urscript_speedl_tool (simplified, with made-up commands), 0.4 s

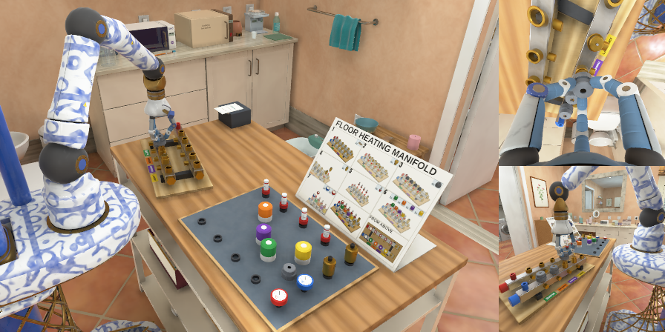R -315 655 1277, -1 100 0, -98 -1 -20, 27, tips 0 -19 146, 19 11 146, -19 12 146. Base. Camera 801, 1 52 85, 100 -1 0

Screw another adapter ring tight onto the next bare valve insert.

speedl(in_tool([0.000, -0.003, 0.083, 0.00, 0.00, 0.00]), a=5)
rq_move(234)
set_thumb([0.000, 0.000, 0.000])
set_index([0.000, 0.000, 0.000])
set_middle([0.000, 0.000, 0.000])
set_base([0.000, 0.000, 0.000])
